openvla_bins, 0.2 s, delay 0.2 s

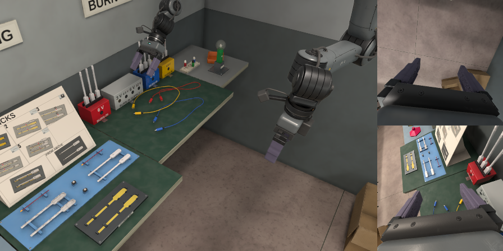R -192 -229 1306, -43 90 0, -73 -35 59, 94. L 240 54 847, -16 72 68, 56 -50 66, 94. Base. Camera 1719, 2 -77 -63

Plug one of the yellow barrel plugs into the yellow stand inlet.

132 120 137 134 118 125 255 128 128 128 128 128 128 255 128 128 128
